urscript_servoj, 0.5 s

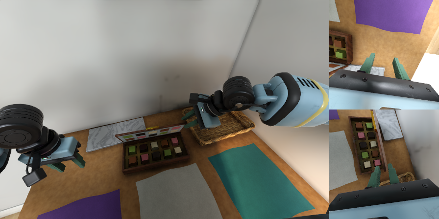R joints 116 52 -89 119 -96 56 -33, 501 -124 170, 29 49 -82, 92 10 38, 22. L joints 85 61 -55 130 81 -104 70, 392 279 123, 1 1 -100, -12 99 0, 51. Torso joints 397. Base. Head -6 43. Camera 200 -8 526, 73 -7 -68, -10 -99 0
servoj([2.0264, 0.9129, -1.5618, 2.0810, -1.6785, 0.9710, -0.5820]) # right
rq_move(203) # right
servoj([1.4750, 1.0669, -0.9614, 2.2666, 1.4120, -1.8110, 1.2148]) # left
rq_move(137) # left
set_torso([0.397])
set_base([0.000, 0.000, 0.0000])
set_head([-0.1006, 0.7489])

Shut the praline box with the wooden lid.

servoj([2.1265, 0.6511, -1.6031, 2.0569, -1.7989, 1.2279, -0.2677]) # right
set_base([0.000, 0.000, 0.0001])
set_head([-0.1031, 0.7484])
